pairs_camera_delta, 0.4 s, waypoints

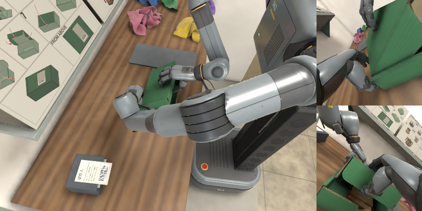R 41 -81 871, -46 42 78, -87 -41 -28, 48, tips 17 14 124, 26 79 125, 6 78 125, -15 78 121. L -87 -15 919, 0 42 91, -7 90 -42, 63, tips 16 -7 123, 27 -87 124, 6 -87 125, -16 -87 121. Base. Camera 808, 2 -56 -83

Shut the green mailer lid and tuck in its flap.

R: position x=+4 y=+13 z=+18 rotation rx=-1.8 ry=+6.6 rz=-4.6 grip=-18 thumb thumb_x=+1 thumb_y=+9 thumb_z=-1 index index_x=+0 index_y=-3 index_z=-1 middle middle_x=+0 middle_y=-2 middle_z=+0 ring ring_x=+0 ring_y=-2 ring_z=+0 | L: position x=+0 y=+0 z=+0 rotation rx=+0.0 ry=+0.0 rz=-0.1 grip=-1 thumb thumb_x=+1 thumb_y=+0 thumb_z=+0 index index_x=+0 index_y=+0 index_z=+0 middle middle_x=+0 middle_y=+0 middle_z=+0 ring ring_x=+0 ring_y=+0 ring_z=+0 | base forward=+0 left=+0 turn_left=+0.0
